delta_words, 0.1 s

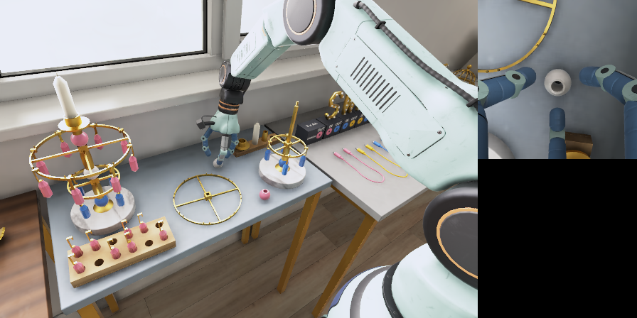R -27 529 681, -14 97 -19, -16 17 97, 50, tips 0 -32 146, 28 17 147, -29 17 147. Base. Camera 574, 4 62 78, 100 -7 0

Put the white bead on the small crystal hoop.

R right 2 up 15 away 3 tipaway 0 open 1t500500500i501500500m500500500
